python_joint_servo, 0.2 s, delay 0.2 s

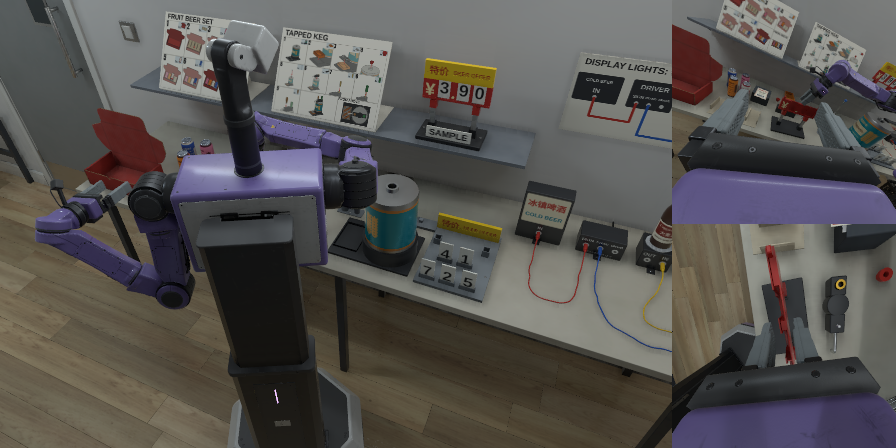R joints 71 9 102 80 43 90 -26, 525 106 981, 13 32 -94, 93 -37 1, 28. L joints -8 -4 -90 138 62 133 -83, 245 428 1155, 90 -43 -7, -41 -89 21, 94. Torso joints 832. Base. Camera -895 -188 1977, 75 0 -66, -4 -100 -4
right.servo_j([1.234, 0.149, 1.785, 1.391, 0.746, 1.562, -0.459])
right.gripper.move(0.028)
left.servo_j([-0.148, -0.067, -1.565, 2.412, 1.083, 2.323, -1.445])
left.gripper.move(0.094)
torso.move(0.832)
base.move(0.000, 0.000, 0.000)

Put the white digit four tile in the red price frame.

right.servo_j([1.283, 0.485, 1.819, 1.775, 0.749, 1.681, -0.446])
right.gripper.move(0.031)
left.servo_j([-0.147, -0.065, -1.565, 2.411, 1.083, 2.323, -1.443])
